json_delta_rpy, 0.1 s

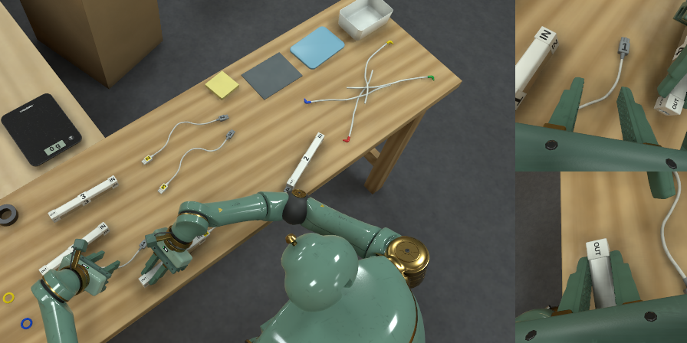R 507 282 35, -9 71 -70, 99 13 0, 21. L 588 353 68, 28 -61 -74, -91 -41 -1, 38. Camera 53 352 1414, 36 -30 -88, -56 -82 6

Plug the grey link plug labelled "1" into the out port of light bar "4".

{"right": {"grip": 0.00}}
